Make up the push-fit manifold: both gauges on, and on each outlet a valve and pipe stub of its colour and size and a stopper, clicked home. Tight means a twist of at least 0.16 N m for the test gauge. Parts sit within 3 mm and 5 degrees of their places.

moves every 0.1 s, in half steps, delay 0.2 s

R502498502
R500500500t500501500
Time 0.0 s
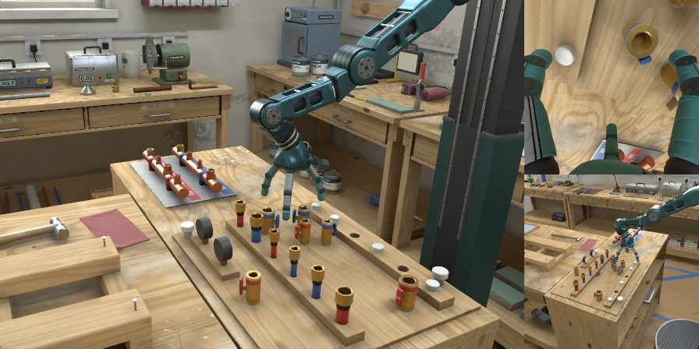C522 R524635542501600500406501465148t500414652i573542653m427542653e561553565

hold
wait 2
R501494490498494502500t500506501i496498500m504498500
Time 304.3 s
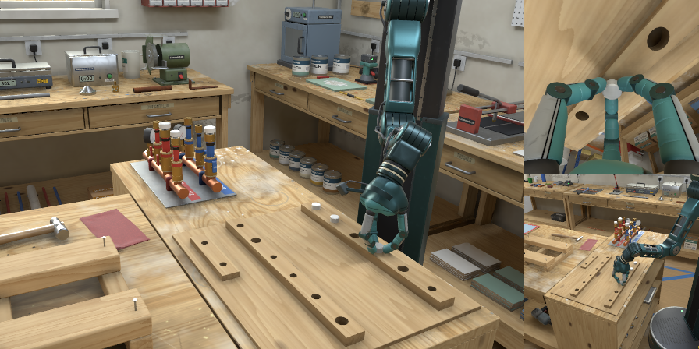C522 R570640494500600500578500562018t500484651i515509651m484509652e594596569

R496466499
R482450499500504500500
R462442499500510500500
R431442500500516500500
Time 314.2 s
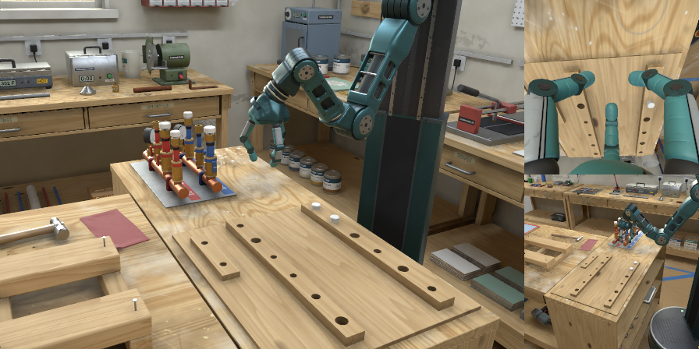C522 R512610547500600501600500493051t500467652i529517652m471517652e568594579

R597548498498480498500
R577548503498484498500
R555546506500488498500
R531536504500492498500
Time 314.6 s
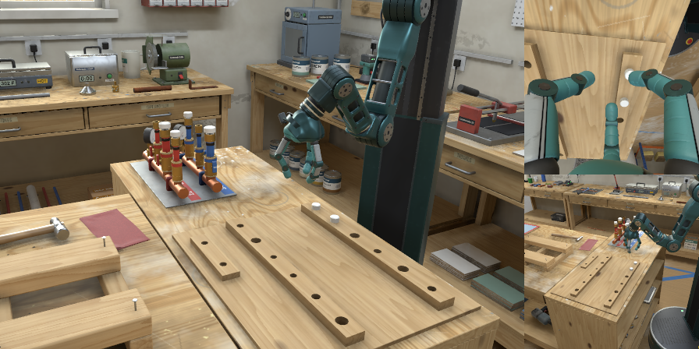C522 R533619545499600501600501509051t500467652i529517652m471517652e584601588

R514526502
R504514501
hold
hold
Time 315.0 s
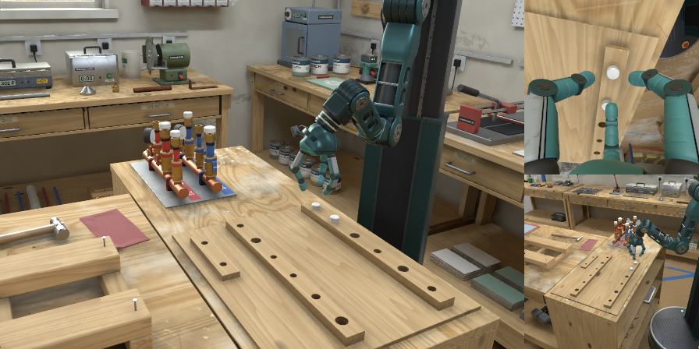C522 R541627546500600500599500515051t500467652i529517652m471517652e591603595

hold
R500516500t500505500i496498500m504498500
R500534502
R502546502t500505500m504498500
R502546502t500505500i496498500m504498500
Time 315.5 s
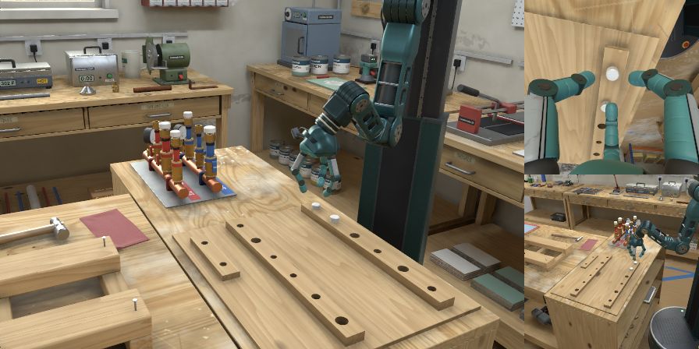C522 R541629546500600500599500515049t500467652i529517652m471517652e592603596

R502538502t500505500m504498500
R500526500t500505500i497498500m504498500
R500514500t500505500i496498500m504498500
R500508500t500505500m504498500
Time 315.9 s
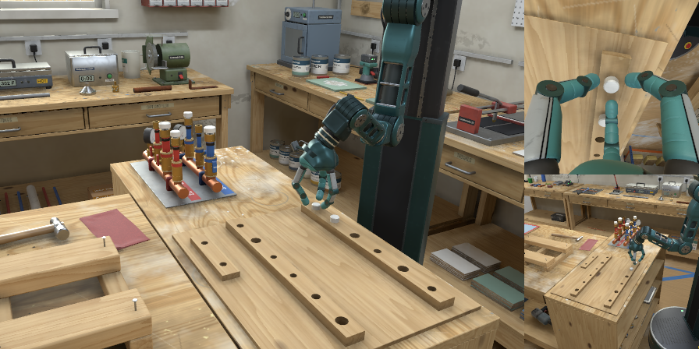C522 R541638547500600501599500515037t500474652i524514652m476514652e594604599

Rt500505500i496498500m504498500
R500500500t500505500i496498500m504498500
Rt500500499m504498500
Rt500499499i496498500m504498500
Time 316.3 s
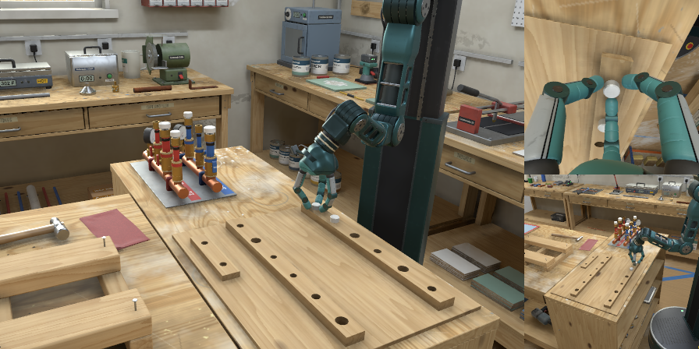C522 R541640547500600500599500515028t500480653i520512652m480511652e594604600

Ri496498500m504498500
Rm504498500
Ri499500500m501500500
Rt500513494i484491490m516491490
